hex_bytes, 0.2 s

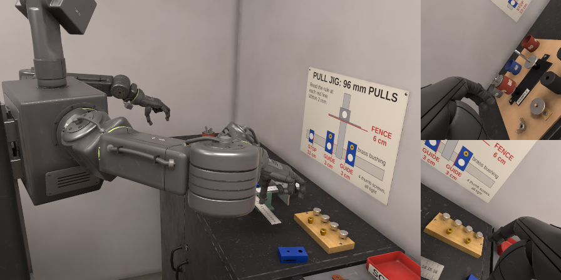R 177 411 784, 17 98 12, 98 -19 9, 77, tips 13 -6 104, 19 81 107, 5 86 105, -9 33 56, -18 33 50. L -197 400 1389, 19 94 28, -94 26 -23, 53, tips 12 -6 104, 20 -72 105, 5 -72 106, -8 -34 56, -18 -33 50. Base. Camera 561, 1 33 95, 100 -2 0

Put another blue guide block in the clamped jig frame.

70783491A7F878E8390A78008008008008008008008008008008008008008008008047FF7FD800800800562800800800800800800800800800800800800800800800800800800
